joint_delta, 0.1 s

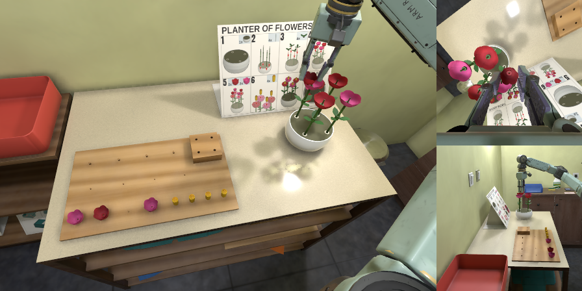R joints 43 111 -74 80 -71 109 -128, 761 3 272, -1 1 -100, 16 99 1, 33. Torso joints 616. Base. Camera 229 197 629, 59 3 -81, 13 -99 6

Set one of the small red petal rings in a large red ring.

R488497483404463511383494
